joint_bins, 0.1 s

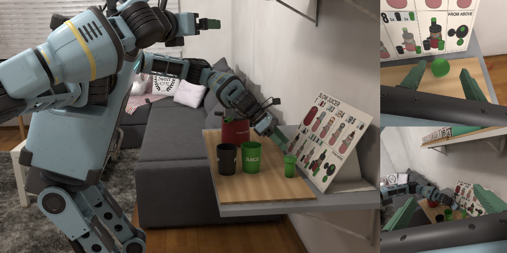R joints 100 112 -49 136 -11 34 -55, 330 -274 1316, 54 84 -7, 84 -54 8, 110. L joints 98 20 -97 82 -141 50 64, 655 37 882, 66 -23 -72, -33 -94 0, 66. Torso joints 451. Base. Camera 286 -1223 1356, 2 95 -30, 100 -4 -4

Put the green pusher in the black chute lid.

128 128 128 128 128 128 128 255 125 125 128 119 126 122 126 154 128 128 128 128
